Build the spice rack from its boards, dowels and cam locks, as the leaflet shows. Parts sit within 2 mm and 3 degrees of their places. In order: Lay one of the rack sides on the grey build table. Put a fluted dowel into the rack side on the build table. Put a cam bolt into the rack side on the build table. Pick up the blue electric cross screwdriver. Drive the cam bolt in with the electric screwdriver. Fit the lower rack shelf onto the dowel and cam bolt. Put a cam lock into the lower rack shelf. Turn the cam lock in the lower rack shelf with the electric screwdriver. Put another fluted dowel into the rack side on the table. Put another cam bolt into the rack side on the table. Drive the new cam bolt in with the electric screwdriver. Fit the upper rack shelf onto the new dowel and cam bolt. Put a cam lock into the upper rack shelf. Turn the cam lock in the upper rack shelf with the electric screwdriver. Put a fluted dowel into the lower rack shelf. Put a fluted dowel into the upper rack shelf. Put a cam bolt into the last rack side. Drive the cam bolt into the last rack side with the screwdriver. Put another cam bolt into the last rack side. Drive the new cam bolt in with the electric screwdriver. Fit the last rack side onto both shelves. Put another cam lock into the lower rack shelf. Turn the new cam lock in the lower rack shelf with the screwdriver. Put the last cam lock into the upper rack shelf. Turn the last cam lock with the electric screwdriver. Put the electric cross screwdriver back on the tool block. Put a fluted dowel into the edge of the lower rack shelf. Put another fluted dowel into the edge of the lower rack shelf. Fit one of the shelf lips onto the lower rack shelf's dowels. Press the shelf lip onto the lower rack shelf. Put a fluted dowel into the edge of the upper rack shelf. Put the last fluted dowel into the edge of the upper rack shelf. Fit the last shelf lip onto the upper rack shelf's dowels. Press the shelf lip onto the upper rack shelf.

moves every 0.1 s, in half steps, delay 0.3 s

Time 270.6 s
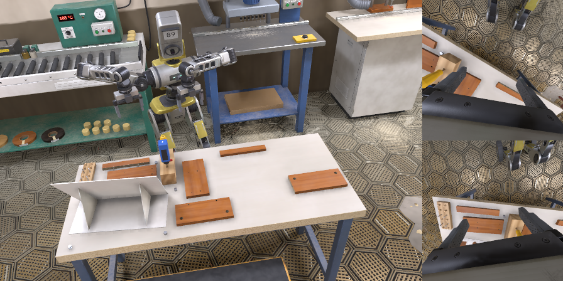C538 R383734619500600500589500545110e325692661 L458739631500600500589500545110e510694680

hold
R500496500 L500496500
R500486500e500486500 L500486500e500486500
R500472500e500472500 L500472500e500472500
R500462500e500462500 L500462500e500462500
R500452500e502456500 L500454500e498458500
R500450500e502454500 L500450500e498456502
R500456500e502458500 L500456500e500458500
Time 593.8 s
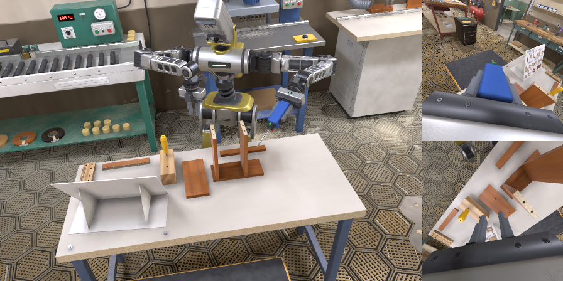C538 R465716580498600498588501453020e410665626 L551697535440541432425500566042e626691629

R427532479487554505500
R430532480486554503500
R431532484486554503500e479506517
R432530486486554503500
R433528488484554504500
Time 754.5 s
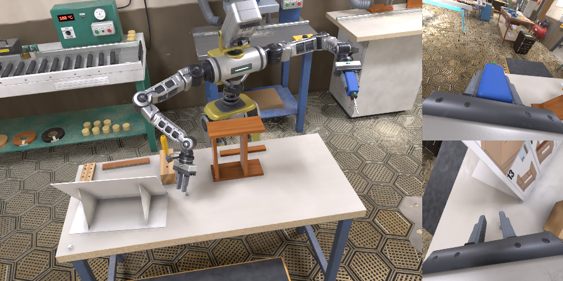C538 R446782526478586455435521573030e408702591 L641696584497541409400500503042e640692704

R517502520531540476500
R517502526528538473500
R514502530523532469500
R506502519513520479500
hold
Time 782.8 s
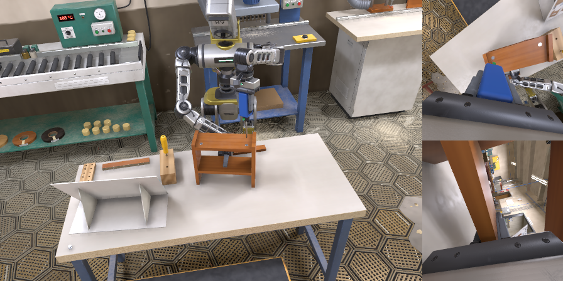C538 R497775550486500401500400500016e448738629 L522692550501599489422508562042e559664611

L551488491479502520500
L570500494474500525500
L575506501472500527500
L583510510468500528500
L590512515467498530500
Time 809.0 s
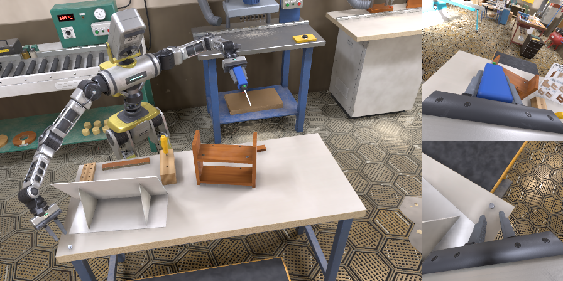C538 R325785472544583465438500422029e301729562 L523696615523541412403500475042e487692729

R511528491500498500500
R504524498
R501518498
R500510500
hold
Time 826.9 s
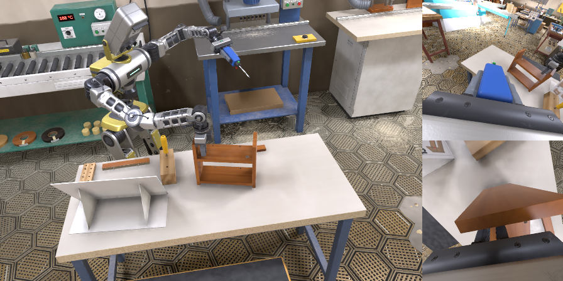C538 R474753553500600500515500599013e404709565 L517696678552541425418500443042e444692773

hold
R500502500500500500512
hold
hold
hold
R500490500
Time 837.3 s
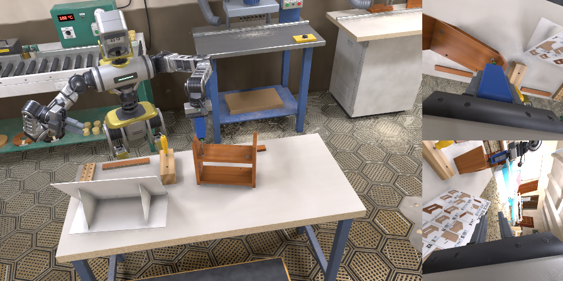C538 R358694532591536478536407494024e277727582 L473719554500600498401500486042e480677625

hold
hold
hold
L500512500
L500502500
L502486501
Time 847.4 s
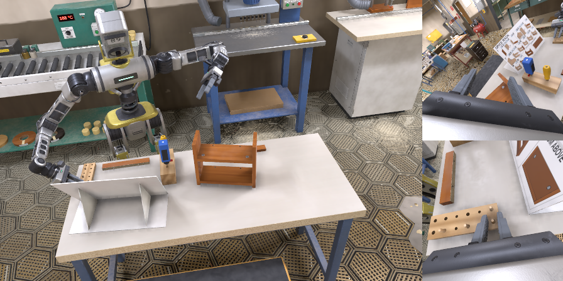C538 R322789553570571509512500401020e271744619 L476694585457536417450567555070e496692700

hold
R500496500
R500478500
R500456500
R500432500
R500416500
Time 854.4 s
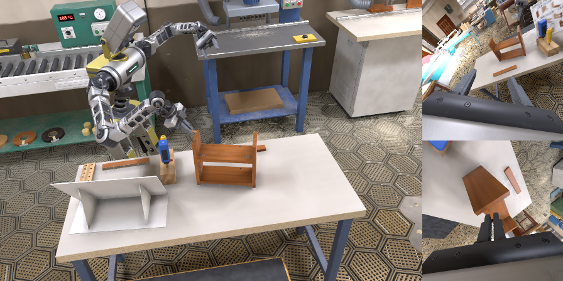C538 R464723559553584509528473592006e373717549 L489694692528536411426567504070e422692788

R546514535463462507500
R545518536464460509500
R540524536463460512500
R537526533462462514500
R531530531465462515500
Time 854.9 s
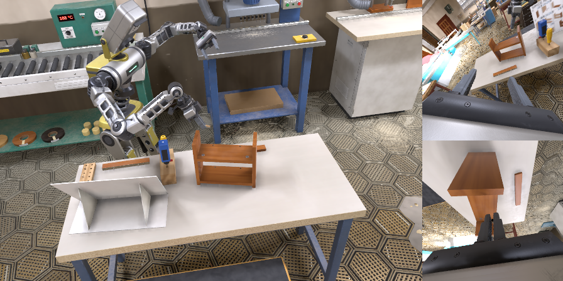C538 R478726568547588496491510599006e389713555 L489694692528536411426567504070e422692788

R529534530467462519500
R523538529466462521500
R520542526466460521500
R515546521469462522500
R512548519470464524500
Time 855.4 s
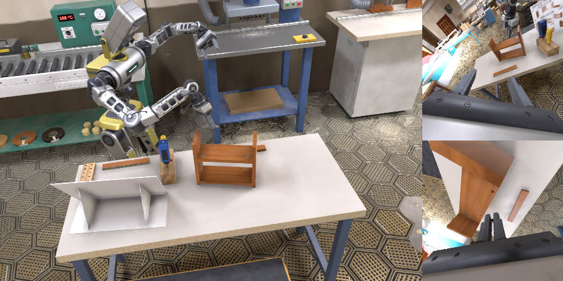C538 R487733576539591482456535583006e402709564 L489694692528536411426567504070e422692788

R506552517468464525500
R502556513469464527500
R497562508468464529500
R496564504468466529500
R490568503469468531500
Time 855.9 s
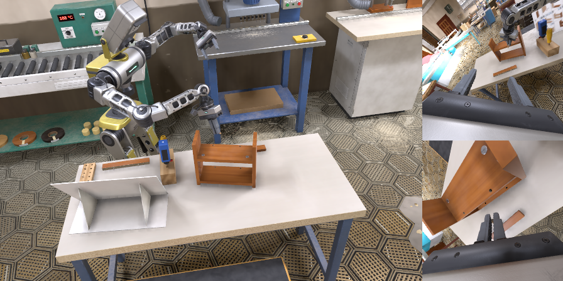C538 R491748583526590464420541543006e410708573 L490694692528536411426567504070e422692788

R486570498469470531500
R483572493467472532500
R480574492467474532500
R480564492471478528500
R484550490479484521500
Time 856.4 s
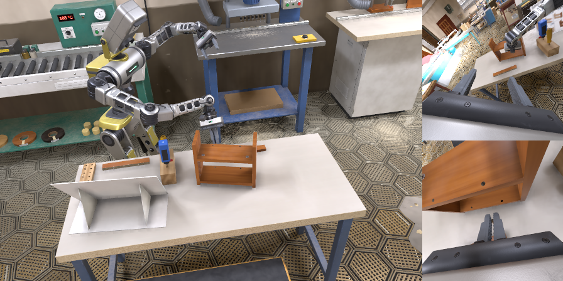C538 R488767583514581443402521505006e415713583 L489694692528536411426567504070e422692788

R490528494488492513500
hold
hold
hold
hold
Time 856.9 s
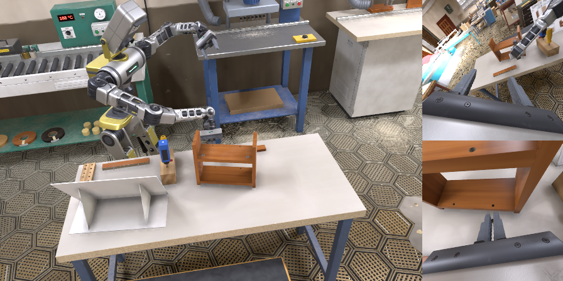C538 R484780581508571430401500488006e417720591 L490694692528536411426567504070e422692788

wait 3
R502502477
R505504455
R505504446
R502504450
R503506465
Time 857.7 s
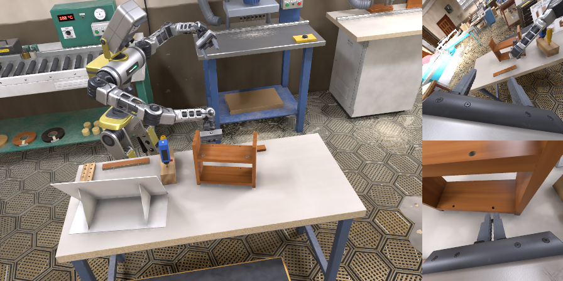C538 R484780578508571430401500488006e416720591 L489694693528536411426567504070e422692788

R503508479
R501510493
R499510498
R498506501
R498504501
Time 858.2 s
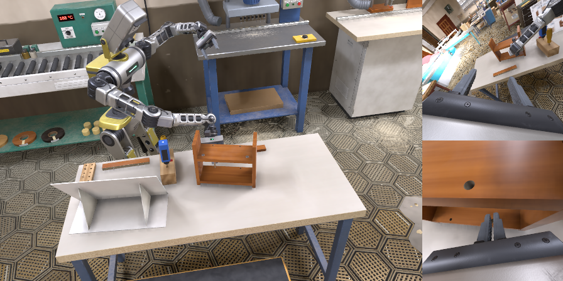C538 R485782568508571430401500488006e415720587 L489694692528536411426567504070e422692788

R499502498
R502502499
hold
R504502503
R501502502
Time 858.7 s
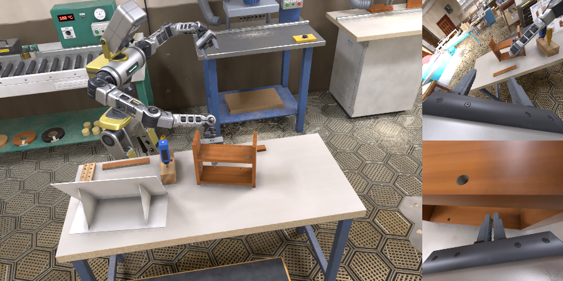C538 R485783567508571430401500488006e415720588 L489694692528536411426567504070e422692788

R497500504
R497500499
R497502499
R499504498
R502506499
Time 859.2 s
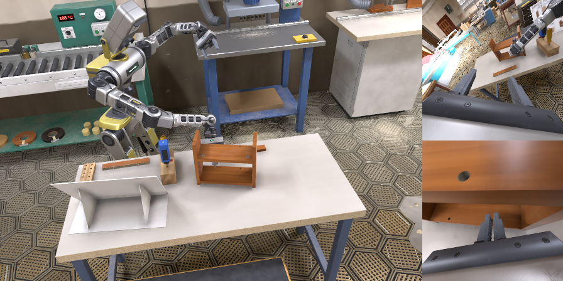C538 R485783568508570430401500488006e415721588 L490694692528536411426567504070e422692788

hold
hold
hold
R500512500
R500518500
R501522502
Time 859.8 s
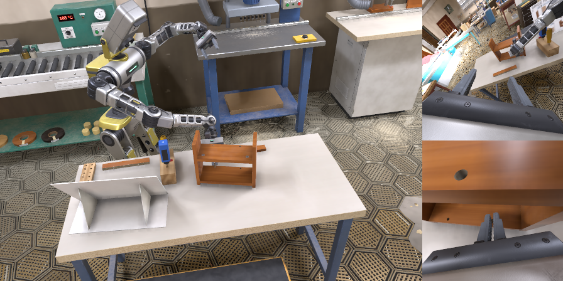C538 R485784568508570430401499488006e415721589 L489694692528536411426567504070e422692788

R501524502
R501524502
R500524500
R500524500
R500522500
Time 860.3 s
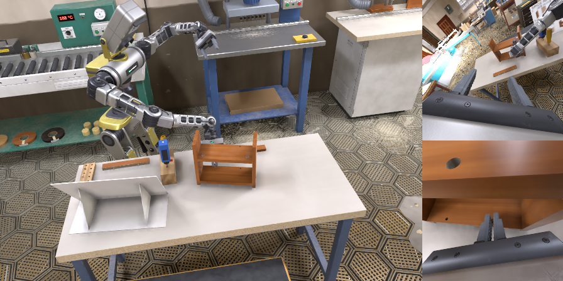C538 R485785568508570429401500489006e415722591 L489694693528536411426567504070e422692788

R501512502
R501504502504498500500e498492487
R501502502
hold
hold
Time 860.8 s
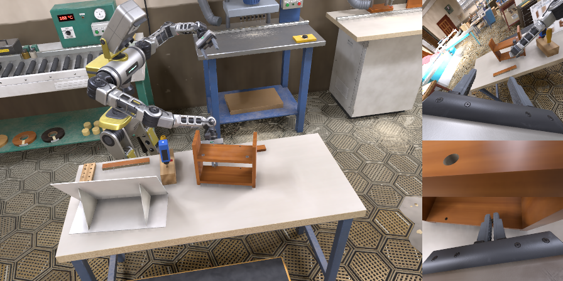C538 R485786568508570429401500488006e415722591 L489694693528536411426567504070e422692788

hold
R501502502500500500514
hold
hold
hold
R498496501
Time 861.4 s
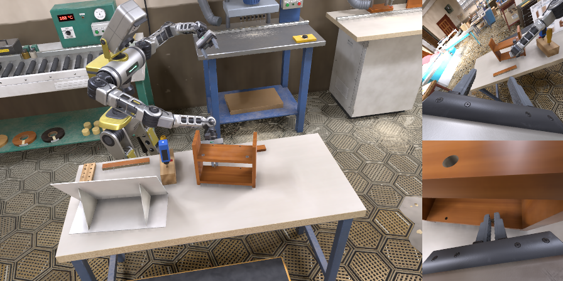C538 R485786568509570429401500488020e415721590 L489694692528536411426567504070e422692788

R497480517
R497460535
R495436543
R495418538
R496422522
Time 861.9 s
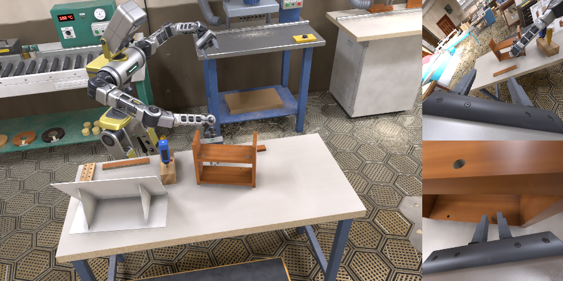C538 R485783571509570430401500488020e415720589 L490694692528536411426567504070e422692788

R499436507
R500464500
hold
hold
hold
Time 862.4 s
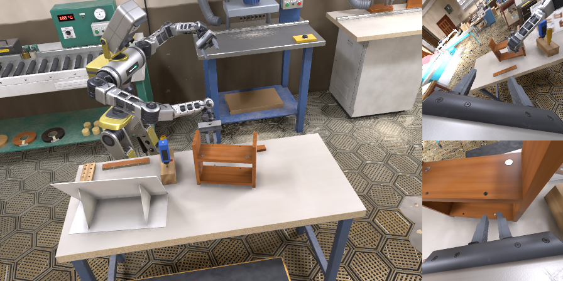C538 R484764577509570430401500488020e416712584 L489694692528536411426567504070e422692788

B495500500
B486500500
B475500500
B466500500
B457500500
B450500501
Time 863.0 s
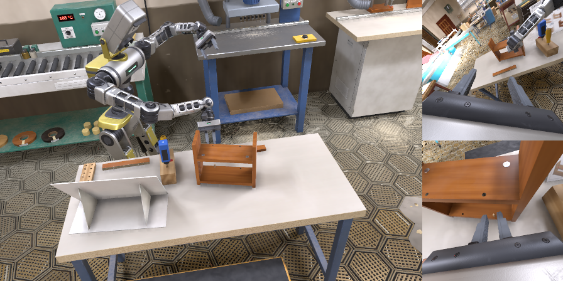C538 R482764578508570430401500488020e414712585 L488694693528536411426567504070e419692789

B444500501
B439500500
B436500500
B434500501
B434500501
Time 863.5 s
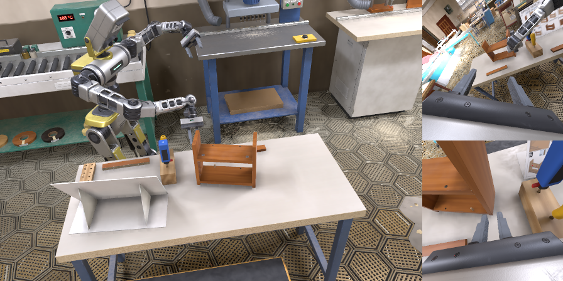C538 R459764587509570429401500488020e391712594 L464694702528536411426567504070e396692798

B436500500
B438500500
B442500501
B448500501
B455500500
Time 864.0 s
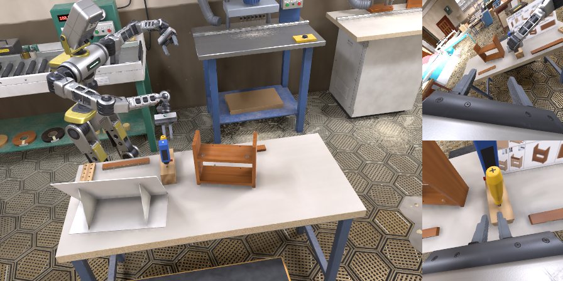C538 R424764601509570429401500488020e357712607 L430694716528536411426567503070e362692811

B463500500
B472500500
B481500500
B491500500
hold
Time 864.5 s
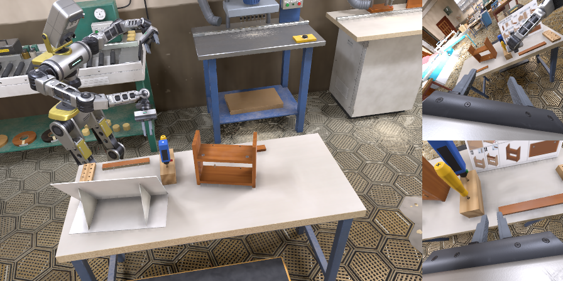C538 R400764610509570429401500487020e331712616 L405694725529536411426567503070e336692820

hold
R491508482503488501500 B500500500
R477516462504474500500
R464526444506462499500
R456534437508454498500
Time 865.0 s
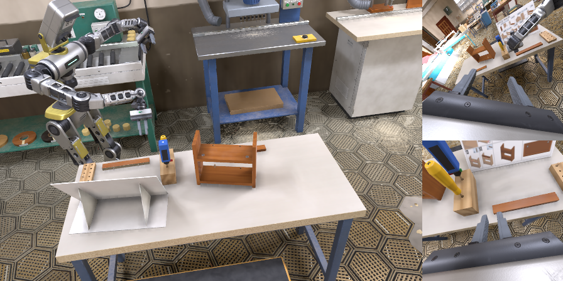C538 R394764612509570430401500487020e326712618 L399694727529536411426567503070e331692822

R446538435506450499500
R438538437505446497500
R431534438502446495500
R425528439501446493500
R420520441497446490500
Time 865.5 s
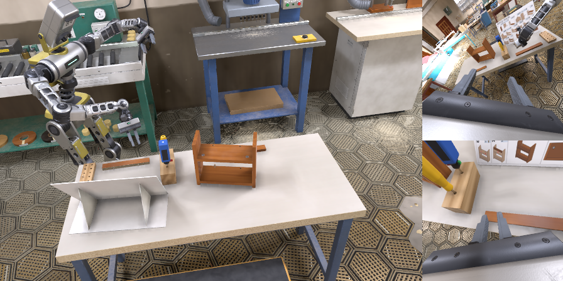C538 R384771598534574441412502452020e306712593 L399694727528536411426567503070e331692822

R414512442495448489500
R406502446493450490500
R399498449491450491500
R394496456492454493500
R393496464493458495500
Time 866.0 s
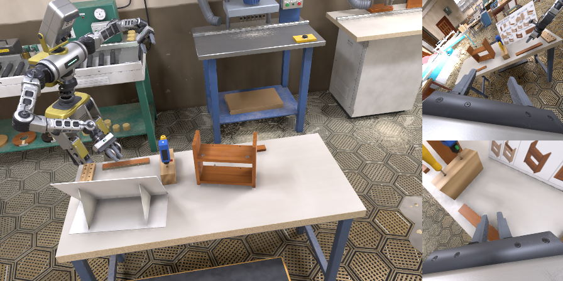C538 R365778583561570464444506417020e267707577 L399694727528536411426567503070e331692822

R387498471493460499500
R385502479496464504500
R391506487499470507500
R401510493500474509500
R419510498501480511500
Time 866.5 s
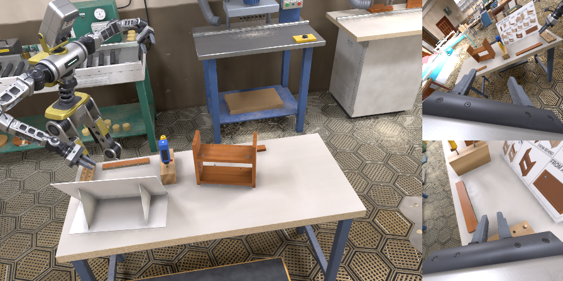C538 R332777570576564491489500401020e236695580 L399694727528536411426567503070e331692822

R442508500502486508500
R470506499500492504500
R491502500
R500500500
hold
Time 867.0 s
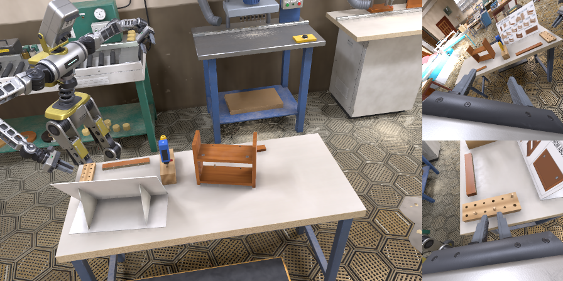C538 R307779568571570508511500401020e223689586 L399694727528536411426567503070e331692822

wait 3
R522504500
R547508499
R562512499
R561518497
R542528499
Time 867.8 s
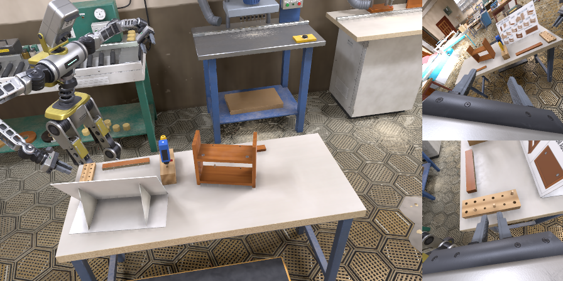C538 R308780568570571508512499401020e224689586 L399694727529536411426567503070e331692822

R517536498
R504532498
R500524500
hold
hold
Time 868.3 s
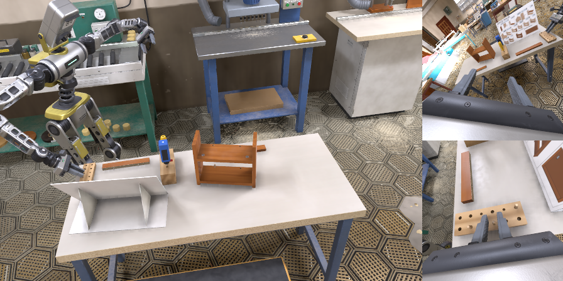C538 R320786567570571508512500401020e235695580 L399694727528536411426567503070e331692822

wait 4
R498500501
hold
hold
hold
R500500500500500500480
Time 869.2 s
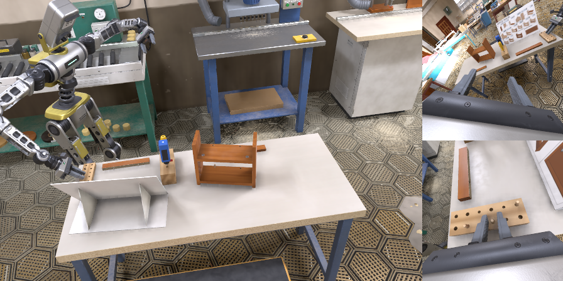C538 R320789567570571508512499401020e237696580 L399694727528536411426567503070e331692822

hold
hold
hold
R500488500
R500466500
R514444502502498499500
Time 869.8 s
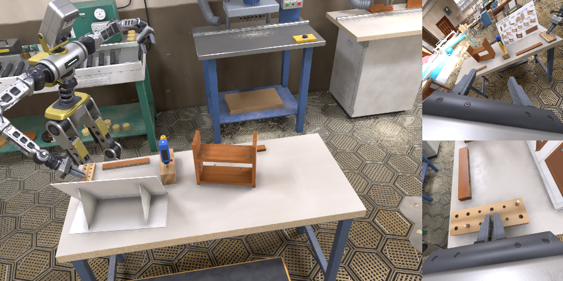C538 R320789567570571508512500401006e237696580 L399694727528536411426567503070e331692822

R537430502505496497500
R563426502507492496500
R587430504508490494500
R597434508508492494500
R599430511506494495500
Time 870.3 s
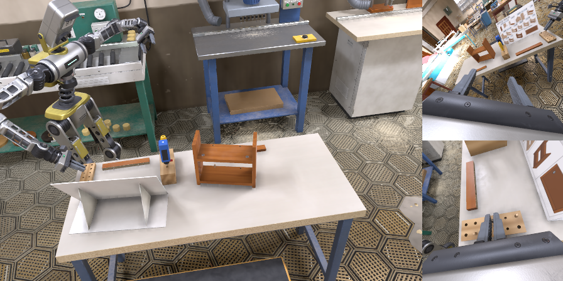C538 R326776568571569511514501401006e233693581 L399694727529536411426567503070e331692822

R593424512504496496500
R588418515504496494500
R578410517504498494500
R568402520502502495500e536490491
R554396523500504491500e524482495
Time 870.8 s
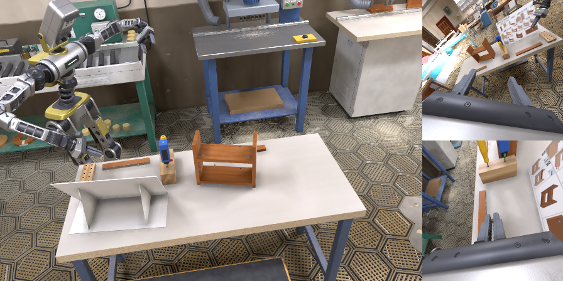C538 R352756570573565520521506403006e244697578 L399694727529536411426567503070e331692822

R540390527499504489500
R523388529498506487500
R504384527498510483500
R486388527497510481500
R474398524498510479500
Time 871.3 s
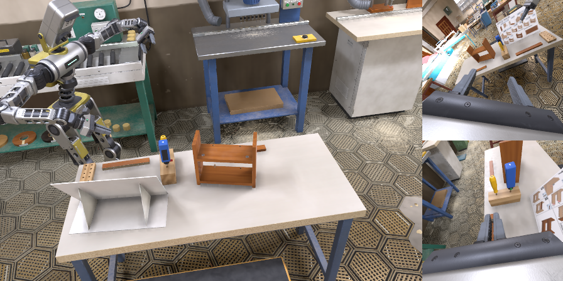C538 R367727577579559519520505402006e252695576 L399694727529536411426567503070e331692822

R468418520499510480500
R470440515499508485500
R478462511499504489500
hold
R498498501
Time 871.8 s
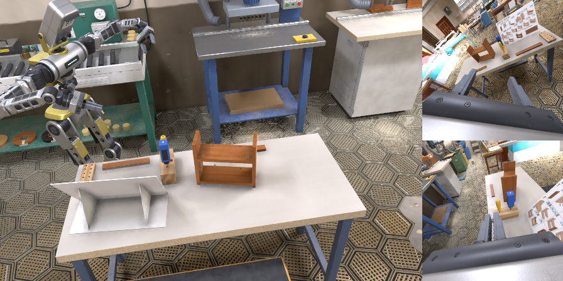C538 R362700583589544509510500401006e243692578 L399694727528536411426567503070e331692822

hold
hold
B502500500
B507500501
B516500503
B525500504
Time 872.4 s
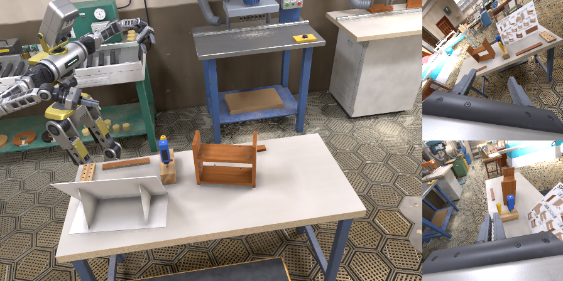C538 R359697584591541508509500400006e240692579 L399694727528536411426567503070e331692822

B534500505
B541500507
B547501508
B553501509
B559500510
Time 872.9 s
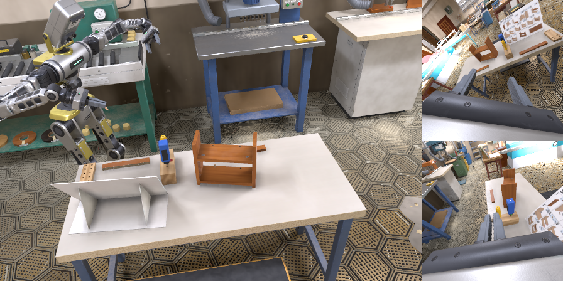C538 R371697581591541509510500401006e251692575 L408694725530536412426567502070e339692819

B563500510
B565501510
B567501511
B568501512
B568501511
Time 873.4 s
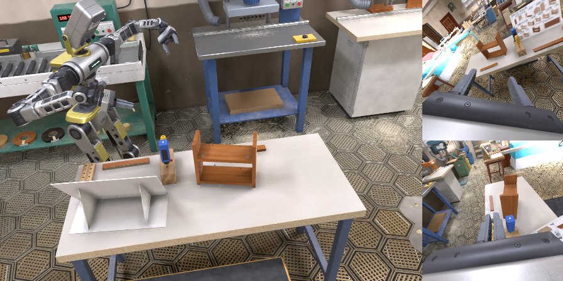C538 R404697575590541513514500401006e285692564 L437694720533536413426567500070e364692811

B567500511
B565500511
B561501510
B556501509
B551500508
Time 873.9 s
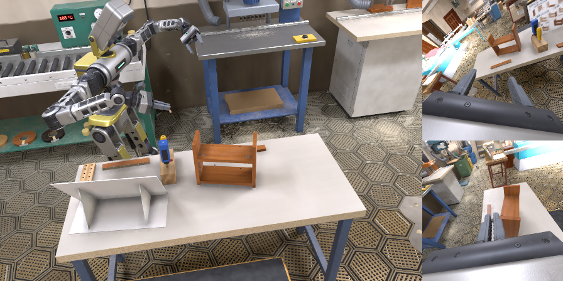C538 R441697569590541516518500402006e327692552 L468694715536536414426567497070e395692803

B545500507
B538500506
B531500505
B523500504
B514500503
